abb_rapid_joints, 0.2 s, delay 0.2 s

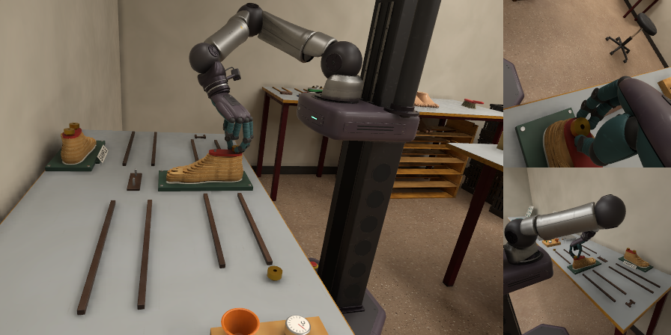R joints 50 74 75 111 139 -64 92, 373 100 105, 0 0 -100, -64 77 0, 15, tips 13 32 124, 24 64 125, 5 60 124, -10 43 56, -22 42 51. Torso joints 697. Base. Camera 561 948 378, -25 -90 -35, -97 23 10
MoveAbsJ [49.7,74.4,75.5,111.1,139.1,-64.3,92.5], vmax, fine, tool0;
g_MoveTo 15.0;
Set_thumb [13.2,32.3,124.0];
Set_index [24.2,64.4,125.3];
Set_middle [5.0,60.0,124.2];
Set_ring [-10.5,43.2,55.7];
Set_little [-22.2,42.2,50.8];
Set_torso [696.6];
Set_base [0.0,0.0,0.0];

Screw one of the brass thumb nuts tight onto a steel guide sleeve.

MoveAbsJ [43.7,76.3,76.0,106.7,137.7,-76.1,79.9], vmax, fine, tool0;
g_MoveTo 19.6;
Set_thumb [12.4,28.8,124.1];
Set_index [24.2,67.7,125.4];
Set_middle [4.9,63.9,124.4];
Set_ring [-10.7,43.6,55.4];
Set_little [-21.5,41.4,50.7];
